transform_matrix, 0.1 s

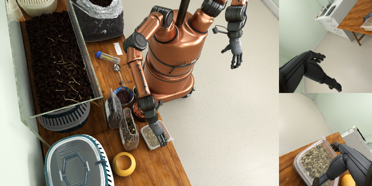R 620 -421 61, -1 -1 -100, 97 23 -1, 81, tips 13 -31 90, 17 111 89, 3 110 91, -11 110 88. L 462 -14 330, 0 0 -100, -100 0 0, 81, tips 13 10 103, 18 -89 104, 3 -89 105, -11 -90 102. Camera 929 -712 1180, -44 23 -87, 35 93 7
right matrix: -0.227 0.974 -0.007 0.620 0.974 0.227 -0.006 -0.421 -0.005 -0.009 -1.000 0.061; gripper: 0.081; thumb: 0.013 -0.031 0.090; index: 0.017 0.111 0.089; middle: 0.003 0.110 0.091; ring: -0.011 0.110 0.088
left matrix: -0.002 -1.000 -0.001 0.462 -1.000 0.002 -0.002 -0.014 0.002 0.001 -1.000 0.330; gripper: 0.081; thumb: 0.013 0.010 0.103; index: 0.018 -0.089 0.104; middle: 0.003 -0.089 0.105; ring: -0.011 -0.090 0.102

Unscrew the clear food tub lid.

right matrix: -0.220 0.976 -0.006 0.623 0.976 0.220 -0.007 -0.420 -0.005 -0.007 -1.000 0.077; middle: 0.002 0.110 0.091
